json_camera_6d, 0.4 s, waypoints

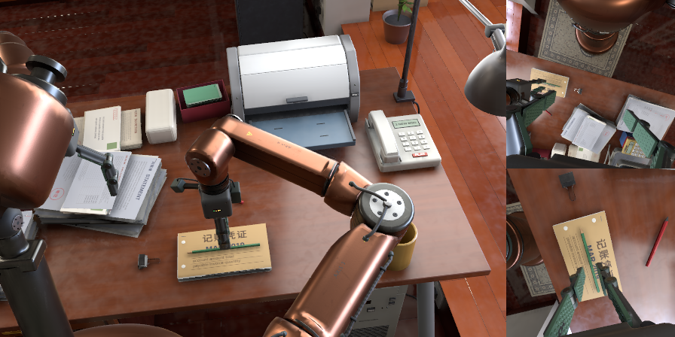R -67 156 1230, 7 68 73, -9 -72 69, 28. L -325 50 961, 7 68 73, -99 12 -1, 138. Camera 1810, -7 -68 -73
{"right": {"position": [-0.067, 0.156, 1.230], "rotation": [-0.993, 0.115, -0.013, -0.092, -0.720, 0.688], "gripper": 0.028}, "left": {"position": [-0.325, 0.050, 0.961], "rotation": [0.093, 0.720, -0.687, -0.993, 0.116, -0.013], "gripper": 0.138}}

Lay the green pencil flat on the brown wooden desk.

{"right": {"position": [-0.065, 0.180, 1.256], "rotation": [-0.993, 0.119, -0.018, -0.099, -0.719, 0.688], "gripper": 0.028}, "left": {"position": [-0.325, 0.050, 0.961], "rotation": [0.091, 0.720, -0.688, -0.993, 0.114, -0.012], "gripper": 0.138}}
